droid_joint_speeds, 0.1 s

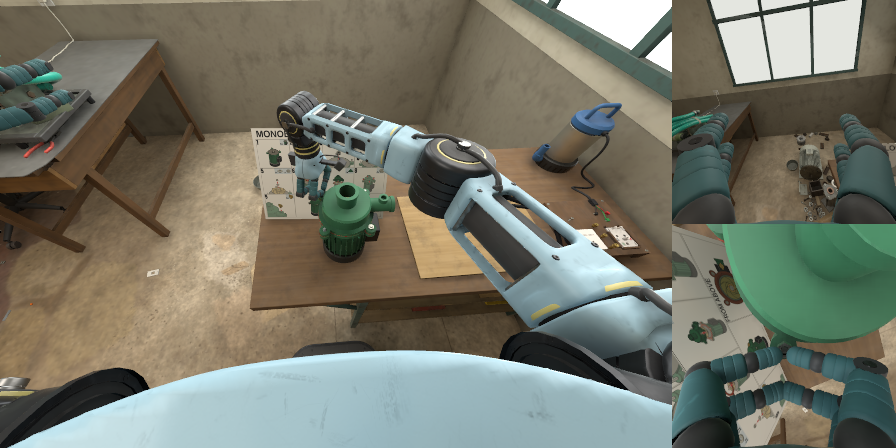R joints 81 -5 -86 47 -99 94 76, 532 17 195, -9 -9 -99, -91 41 4, 3, tips 19 -9 109, 19 10 109, -19 4 107, -19 -5 107. L joints -7 47 47 137 -128 60 -83, 477 426 527, 100 4 -7, 3 -99 -14, 112, tips 19 66 131, 19 -66 131, -19 -66 131, -19 66 131. Torso joints 769. Base. Camera 123 -3 675, 53 -4 -84, -8 -100 0

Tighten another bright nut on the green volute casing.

[-0.06, 0.01, 0.17, -0.06, -0.24, 0.07, 1.66, 1.00, 0.000, 0.000, 0.000, 0.000, 0.000, 0.000, 0.000, 0.000, 0.000, 0.000, 0.005, 0.010, 0.01, 0.01, 0.01, 0.00, 0.01, 0.01, 0.00, 0.00, 0.000, 0.000, 0.000, 0.000, 0.000, 0.000, 0.000, 0.000, 0.000, 0.000, 0.000, 0.000, -0.003, 0.000, 0.000, 0.00]
